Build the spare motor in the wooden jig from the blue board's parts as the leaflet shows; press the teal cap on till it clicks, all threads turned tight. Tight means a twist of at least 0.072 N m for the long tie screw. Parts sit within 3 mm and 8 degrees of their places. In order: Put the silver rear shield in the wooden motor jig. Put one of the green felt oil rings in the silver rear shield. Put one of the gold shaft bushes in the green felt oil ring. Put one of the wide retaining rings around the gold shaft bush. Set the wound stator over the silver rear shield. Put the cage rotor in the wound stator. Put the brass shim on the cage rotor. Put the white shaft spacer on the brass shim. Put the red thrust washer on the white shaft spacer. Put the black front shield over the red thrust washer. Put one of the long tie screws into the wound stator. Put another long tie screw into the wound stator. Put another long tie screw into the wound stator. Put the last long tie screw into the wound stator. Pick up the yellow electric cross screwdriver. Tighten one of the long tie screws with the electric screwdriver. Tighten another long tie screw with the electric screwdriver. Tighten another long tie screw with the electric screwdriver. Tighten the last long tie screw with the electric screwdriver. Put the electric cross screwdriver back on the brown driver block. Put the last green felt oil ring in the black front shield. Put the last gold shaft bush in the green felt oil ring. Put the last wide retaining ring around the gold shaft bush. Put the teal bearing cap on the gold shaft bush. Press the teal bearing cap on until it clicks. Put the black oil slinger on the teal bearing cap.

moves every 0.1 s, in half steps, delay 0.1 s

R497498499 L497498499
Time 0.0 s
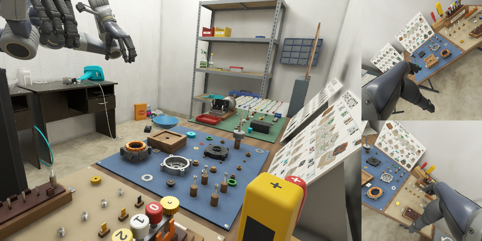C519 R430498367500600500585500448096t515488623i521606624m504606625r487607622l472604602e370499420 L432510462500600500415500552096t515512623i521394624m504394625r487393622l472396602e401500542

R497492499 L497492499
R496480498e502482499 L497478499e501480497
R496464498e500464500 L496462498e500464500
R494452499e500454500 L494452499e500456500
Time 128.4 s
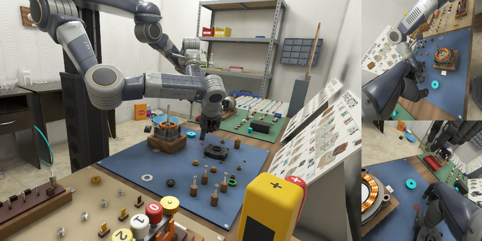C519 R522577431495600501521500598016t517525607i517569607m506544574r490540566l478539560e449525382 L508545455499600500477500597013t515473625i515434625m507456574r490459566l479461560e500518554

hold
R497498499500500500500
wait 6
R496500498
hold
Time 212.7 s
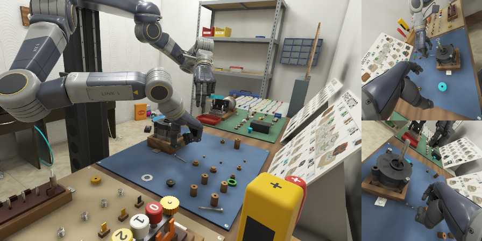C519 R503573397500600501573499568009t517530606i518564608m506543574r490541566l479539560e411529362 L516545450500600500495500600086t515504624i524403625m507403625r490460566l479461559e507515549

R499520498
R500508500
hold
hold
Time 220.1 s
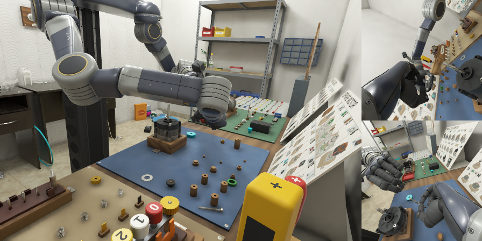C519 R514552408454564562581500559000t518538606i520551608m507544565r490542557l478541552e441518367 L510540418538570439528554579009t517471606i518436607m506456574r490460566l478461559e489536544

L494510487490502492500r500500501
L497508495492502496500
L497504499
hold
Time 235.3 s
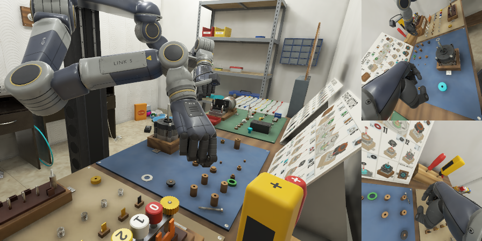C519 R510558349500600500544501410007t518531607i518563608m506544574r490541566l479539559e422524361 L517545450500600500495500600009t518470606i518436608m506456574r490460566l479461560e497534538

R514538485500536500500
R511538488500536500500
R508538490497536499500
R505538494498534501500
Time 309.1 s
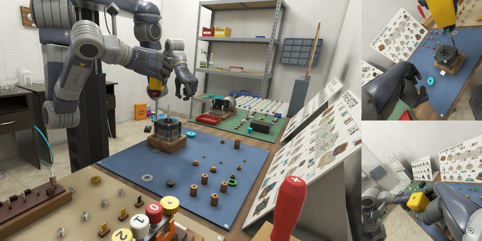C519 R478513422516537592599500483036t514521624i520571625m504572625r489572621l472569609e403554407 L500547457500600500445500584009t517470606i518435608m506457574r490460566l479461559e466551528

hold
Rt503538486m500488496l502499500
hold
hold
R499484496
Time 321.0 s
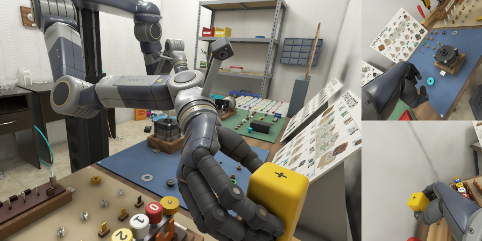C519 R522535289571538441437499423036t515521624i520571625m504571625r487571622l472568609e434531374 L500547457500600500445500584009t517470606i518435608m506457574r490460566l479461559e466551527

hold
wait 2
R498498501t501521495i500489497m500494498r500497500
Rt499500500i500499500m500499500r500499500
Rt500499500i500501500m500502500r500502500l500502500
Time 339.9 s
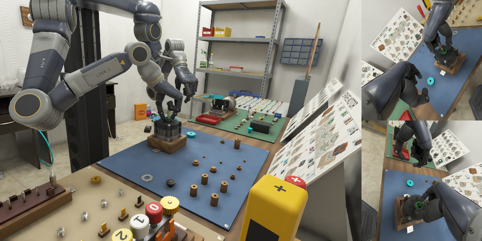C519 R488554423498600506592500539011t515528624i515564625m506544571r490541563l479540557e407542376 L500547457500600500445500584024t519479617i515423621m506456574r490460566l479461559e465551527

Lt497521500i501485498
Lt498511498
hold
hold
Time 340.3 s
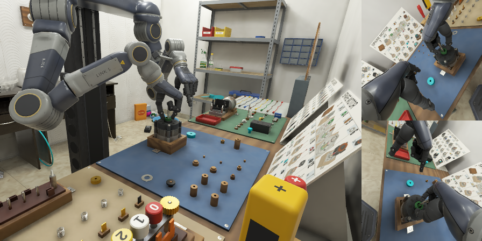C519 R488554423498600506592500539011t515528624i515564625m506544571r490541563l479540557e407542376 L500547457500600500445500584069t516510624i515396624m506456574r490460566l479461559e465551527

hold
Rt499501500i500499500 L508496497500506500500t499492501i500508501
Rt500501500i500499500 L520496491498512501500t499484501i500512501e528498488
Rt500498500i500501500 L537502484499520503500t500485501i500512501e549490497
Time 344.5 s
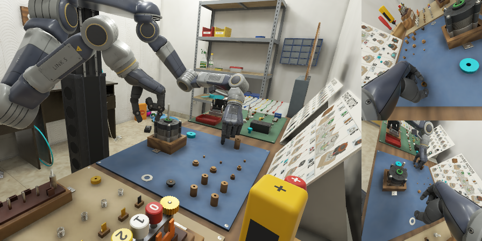C519 R477544386500600500592500539021t515522624i515572626m507544574r490540566l478539560e393539372 L543579437491600502521500598014t515474624i515433625m506457574r490460566l478461559e506534518

Lt500495500i500505500
Lt500496500i500505500
Lt500496500i501505500
Lt500496500i501506500
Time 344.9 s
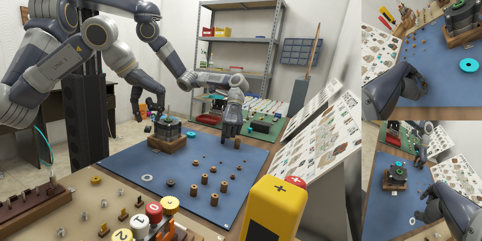C519 R477544386500600500592500539021t515522624i515572626m507544574r490540566l478539560e393539372 L543579437491600502521500598005t515468624i515439626m506457574r490460566l478461559e506534518

Lt500499499i500503499
Lt501494498i501507497m500500498r500500498l501500499
L498494501t501493497i501507497m500500497r500500497l501500497
L498488501t501492498m500500497r500500497e508492504
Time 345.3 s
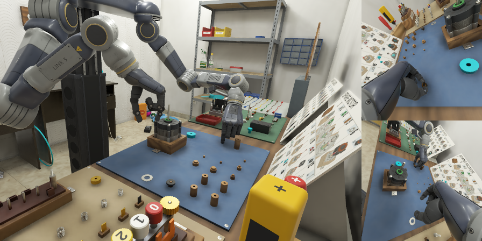C519 R477544386500600500592500539021t515522624i515572626m507544574r490540566l478539560e393539372 L543579437491600502521500598003t515467624i516442625m506457574r490460565l479461559e506534518

L496476501500498500500m500500497r500500497l501500497
L492462498500496500500m500500497r500500497
L481448496499494498500m500500497r500500497l500500498
L463436492500492500500
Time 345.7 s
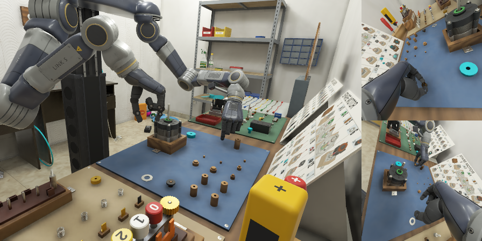C519 R477544386500600500592500539021t515522624i515572626m507544574r490540566l478539560e393539372 L542574437491600502520500598003t515467624i516442625m506456569r490460561l479461556e507533519

L442430487500490500500m500500497r500499498l500499498
L430428483500490500500
L419430481500490500500e497502502
L412436478500488500500m500499498r499499499l500499499e501500497
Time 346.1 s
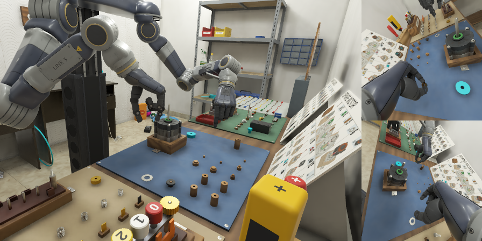C519 R477544386500600500592500539021t515522624i515572626m507544574r490540566l478539560e393539372 L531559434492600501513500599003t515467624i516441625m506456566r490459559l479460553e505534521

L409442478501488502500
L406444477499490503500
L406448477500490500500
L409454478500488500500
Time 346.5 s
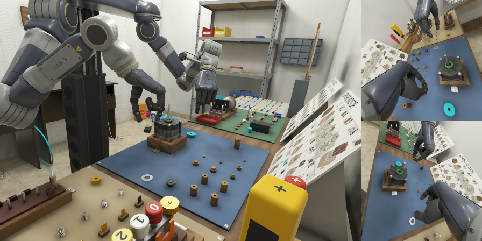C519 R477544386500600500592500539021t515522624i515572626m507544574r490540566l478539560e393539372 L512546429491600500505500600003t515467624i516441625m506455564r490458558l478459552e505534519

L416462480501490502500
L425472484499492503500
L445484487498494501500
L464496493500496500500
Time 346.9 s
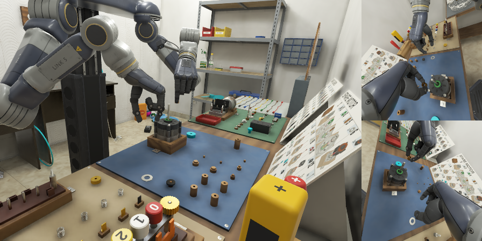C519 R477544386500600500592500539021t515522624i515572626m507544574r490540566l478539560e393539372 L494538424491600500497500600003t515467624i516441625m506455564r490458558l478459552e507533511

L481502496
hold
L498500501
hold
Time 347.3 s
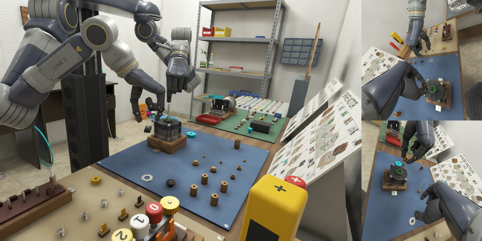C519 R477544386500600500592500539021t515522624i515572626m507544574r490540566l478539560e393539372 L489538423491600500495500600003t515467624i516441625m506455564r490458558l478459552e507534509

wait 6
L498502501
L499506498
L500506500
L498504501
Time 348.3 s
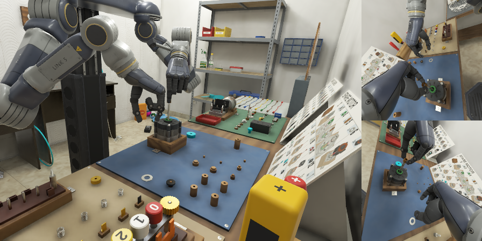C519 R477544386500600500592500539021t515522624i515572626m507544574r490540566l478539560e393539372 L489538422491600500495500600003t515467624i516441625m506455564r490458558l478459552e507534509

L497504502
L498504501
L499506503
L499506503
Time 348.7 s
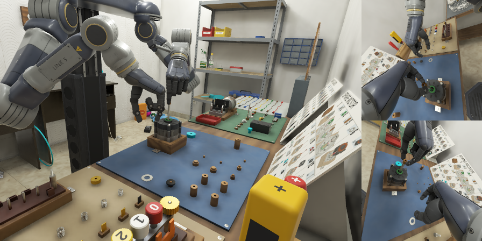C519 R477544386500600500592500539021t515522624i515572626m507544574r490540566l478539560e393539372 L489539422491600500495500600003t515467624i516441625m506455564r490458558l478459552e506535509

hold
hold
hold
hold
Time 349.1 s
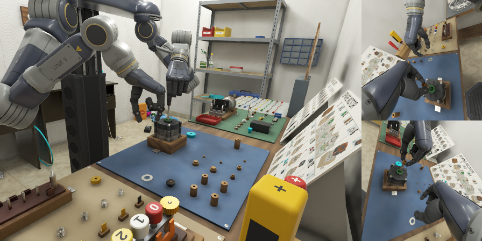C519 R477544386500600500592500539021t515522624i515572626m507544574r490540566l478539560e393539372 L489540422491600500495500600003t515467624i516441625m506455564r490458558l478459552e506535510

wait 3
L498512501e497502509
L498528501
L498540501
L499542503
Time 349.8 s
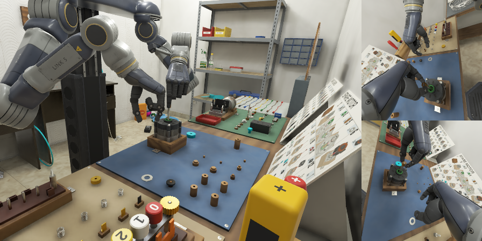C519 R477544386500600500592500539021t515522624i515572626m507544574r490540566l478539560e393539372 L489543422491600500495500600003t515467624i516441625m506455564r490458558l478459552e504536511

L498536504
L498526501
L498514501
hold
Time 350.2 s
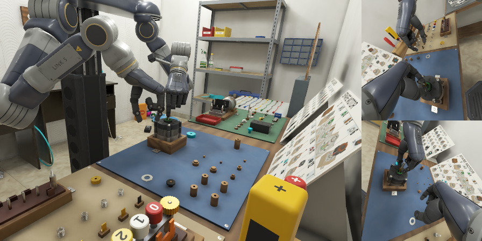C519 R477544386500600500592500539021t515522624i515572626m507544574r490540566l478539560e393539372 L489551422491600500495500600003t515467624i516441625m506455564r490458558l478459552e498540515

hold
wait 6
L498502501
L499506503
L499506503
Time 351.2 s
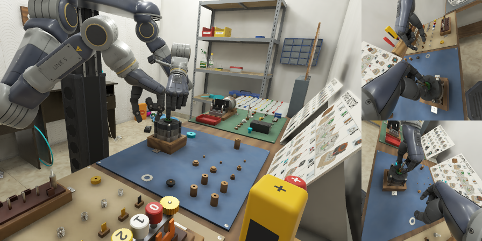C519 R477544386500600500592500539021t515522624i515572626m507544574r490540566l478539560e393539372 L489552422491600500495500600003t515467624i516441625m506455564r490458558l478459552e498541515

L498504501
L498504501
hold
L499502503
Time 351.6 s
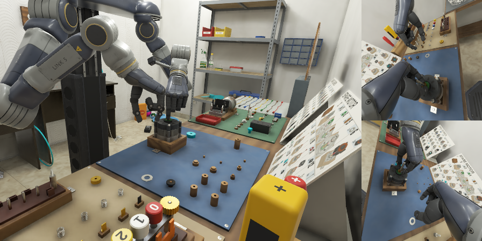C519 R477544386500600500592500539021t515522624i515572626m507544574r490540566l478539560e393539372 L489553422491600500495500600003t515467624i516441625m506455564r490458558l478459552e497541515

L499502503
hold
L500502500
L501502502
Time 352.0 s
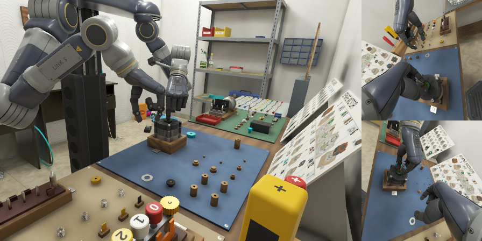C519 R477544386500600500592500539021t515522624i515572626m507544574r490540566l478539560e393539372 L489554423491600500495500600003t515467624i516442625m506455564r490458558l478459552e497542516

hold
L498500504
hold
L497500502
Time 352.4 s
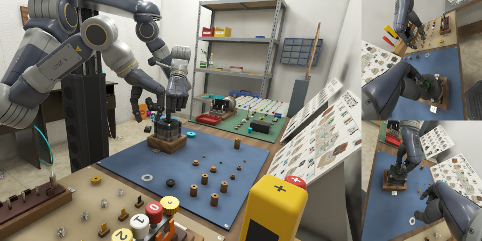C519 R477544386500600500592500539021t515522624i515572626m507544574r490540566l478539560e393539372 L489554423491600500495500600003t515467624i516442625m506455564r490458558l478459552e496542516

L497500499
hold
hold
hold
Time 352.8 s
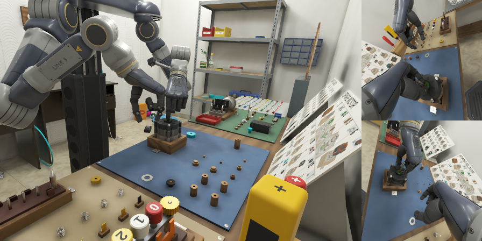C519 R477544386500600500592500539021t515522624i515572626m507544574r490540566l478539560e393539372 L489554422491600500495500600003t515467624i516441625m506455564r490458558l478459552e496542516

hold
hold
Lt502492498i501506499r500499499
hold
hold
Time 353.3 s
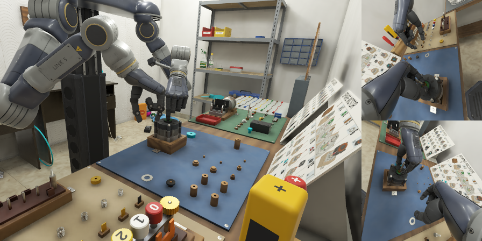C519 R477544386500600500592500539021t515522624i515572626m507544574r490540566l478539560e393539372 L489554422491600500495500600003t516466624i516441626m506455564r490458557l478459552e496542516

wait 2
Ri500501500
Rt500495501i499507501
Rt500483501i499518501
Rt500473500i500527499
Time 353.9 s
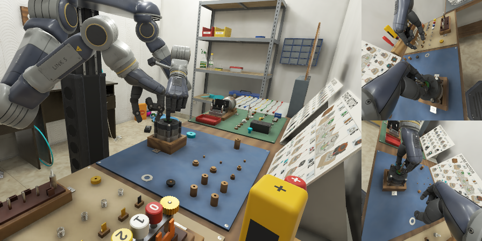C519 R477544386500600500592500539023t515521625i515574626m507544574r490540566l478539560e393539372 L489554422491600500495500600003t516466624i516441626m506455564r490458557l478459552e496542516

Rt501473498i501525497
Rt500482497 Lt500493498
Rt500492498
hold
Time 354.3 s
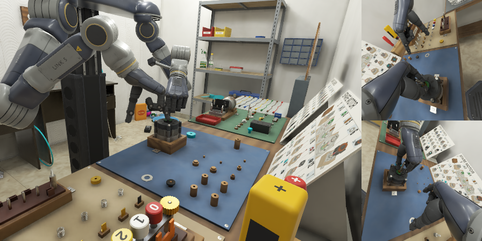C519 R477544386500600500592500539069t515490624i515604624m507544574r490540566l478539560e393539372 L489554422491600500495500600003t516466624i516441626m506455564r490458557l478459552e496542516

hold
R499500496500506500500t500505501i500495501 L499500503t500495499i501505499
R499502488500512500500t500511501i500489501 Lt500499500i500501500
R500512483500518500500t500513501i500488501 Lt500501500i500499500
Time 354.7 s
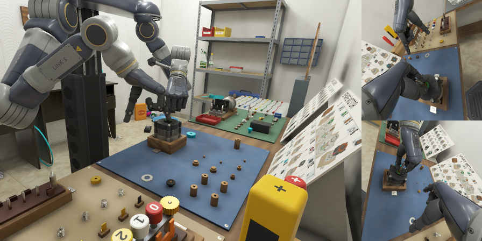C519 R477544385500600501593500538069t515489623i515604624m507544574r490540566l478539560e393539372 L489554423491600500495500600003t516466624i516441626m506455564r490458557l478459552e496542516

R501522480500524500500t500511498i500487493 Lt500502500i499498500
R500532476500530500500t500511492i500487487 L499500503t500503500i499496500
R502538472500536500500t501513484i501488484 L498496504t500505500i499493500m500500501r500500501l500500501
R502544472500538500500t501510485i501491489 L498484504t500504500i500493499m500500502r500501504l501502503
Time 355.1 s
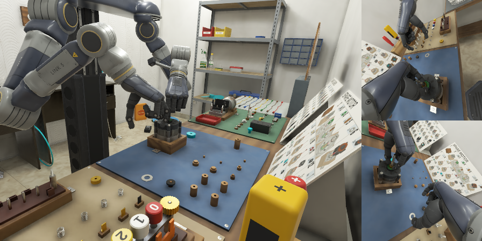C519 R477549380500600501598500521042t515506622i515584618m507544574r490540566l478539560e391543378 L489554423491600500495500600007t515469624i515439626m507455564r490458557l478459552e496542516

R502544474502536499500t500504492i500497496 L498466501t500502500i500496499m500502505
R501544477502536499500t500504496i500498499 L498444501i500500499m500501504r500500504l500501502
R500546478500538500500t499500500e498524560 L502430506i500501500r500499503l500500502e552462476
R501546480500538500500t500503500i501495499m500500499r500500499l501500499e502522562 L522436524499500498500m500500502r500500502
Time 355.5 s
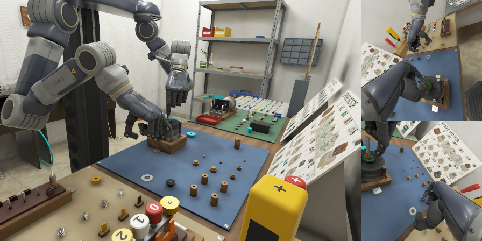C519 R478559374501600503600500493028t516516608i516576608m507544574r490540566l478539560e389549391 L489547423491600500495500600012t515472624i515433625m507457569r490459561l479461555e501539513

R500546483500536500500t500502499i500499500m499500500r499500500l501500500e509520569 L544450545499500496500m500500502r500500502l500500502
R501548487500536500500i500501500e515518577 L561476563501500494500m500500502l500500502
R500546490500534500500m500500501r500500501 L570498573501500494500m500500502r500500501
R500538493500528500500 L573512574501500494500m500500502r500501501l501500501
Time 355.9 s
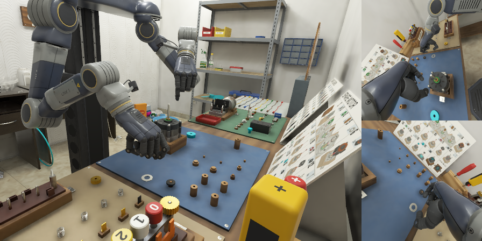C519 R478570370501600503594500466025t516519606i516574607m506544574r490540566l479539560e391553406 L497537431494600500495500600012t515472624i515434625m507457571r490458564l478461558e506534518

R499530498500524500500 L570518569501500494500m500500502l501500501
R497522499500516500500e536502573 L556522556501500494500m500500502r500501501
R497514499498510501500e521498544 L542526544501500494500
R497508499e507498517 L527524528
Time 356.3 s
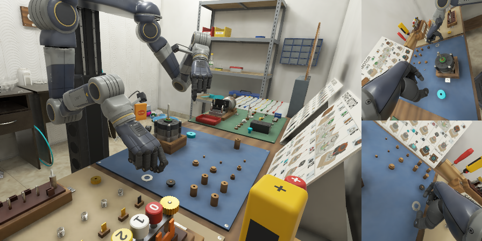C519 R479577369502600504586500449025t516519606i516575607m506544575r490540566l479539560e398555423 L512540446498600500495500600012t515472624i515434625m507457573r490459565l479461559e498537529

Re501500504 L512518514
Re497502499 L502510503
Re497502499 L498504501
Re497500499
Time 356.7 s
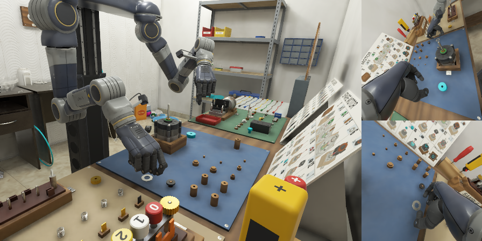C519 R479578369501600503585500448025t516519606i516575607m506544575r490540566l479539560e399554425 L517545450499600500495500600012t515472624i515434625m507457574r490460566l479461559e494539532

Re496500498
Re496502498 L497498499
hold
hold
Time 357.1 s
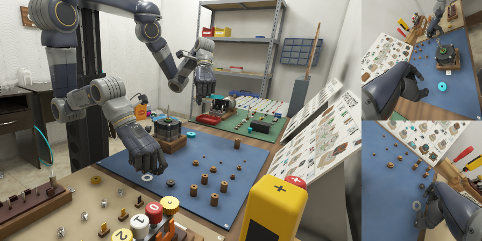C519 R479578369501600503585500448025t516519606i516575607m506544575r490540566l479539560e399554425 L517545450499600500495500600012t515472624i515434625m507457574r490460566l479461559e493539532

hold
R498512501e506498515
R498524501e512496528
R498528501e512496528
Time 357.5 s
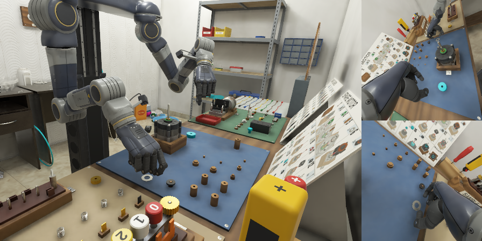C519 R479579369501600503585500448025t516519606i516575607m506544575r490540566l479539560e400554427 L516545450499600500495500600012t515472624i515434625m507457574r490460566l479461559e494539532

R500524500e509498523
R498514501e505498514
Re501500504
hold
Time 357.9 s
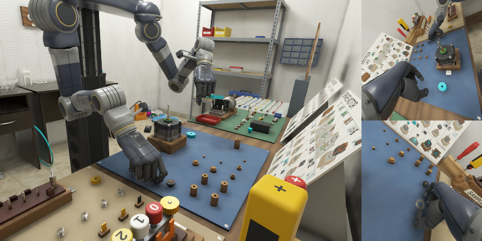C519 R479584369501600503585500448025t516519606i516575607m506544575r490540566l479539560e402553432 L517545450499600500495500600012t515472624i515434625m507457574r490460566l479461559e494539532

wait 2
Rt501504500i500495500
hold
Ri501495500
Ri500495500
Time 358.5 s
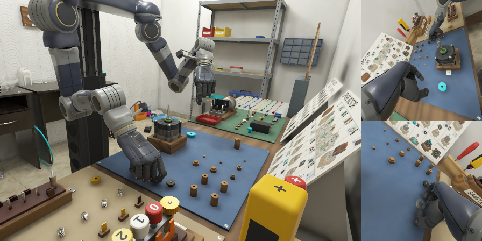C519 R479584369501600503585500448020t517522606i517571607m506544575r490540566l479539560e402553432 L517545450499600500495500600012t515472624i515434625m507457574r490460566l479461559e494539532

Rt500501500i500495500
Rt500503500i500495500
Rt500504500i500495500
Rt501504500i501495500
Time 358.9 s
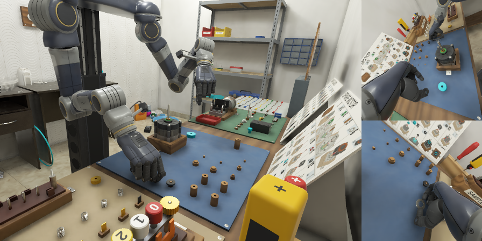C519 R479584369501600503585500448015t517524606i517566608m506544575r490540566l479539560e402553432 L517545450499600500495500600012t515472624i515434625m507457574r490460566l479461559e494539532

Rt500501499i500498499m500500499r500500499
Rt500502499i500498498m500500497r500500497l500500498
R497496499t500502500i500497499l500500497
R497490499t500502500m500500497r500500497
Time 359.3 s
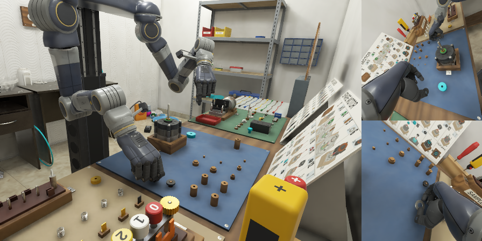C519 R479584369501600503585500448010t517528606i518562607m506544573r490540565l479539559e402553432 L517545450499600500495500600012t515472624i515434625m507457574r490460566l479461559e494539532

R498480501499498498500t500504501i500497502m500500502r500500502l500500502
R499472503499492498500t500504500i500496501
R500462510500484500500t500504501i500496501
R499468513502486499500t501504500i501495500
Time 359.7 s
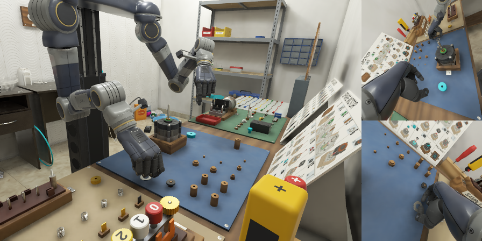C519 R479580369502600502587500450004t517532606i518558608m506544573r490540565l479539559e400554428 L517545450499600500495500600012t515472624i515434625m507457574r490460566l479461559e494539532

R498484508i501495500
R498496504500498500500t500503500
Rt500503500i500497499
R498500501500500500500t500503500
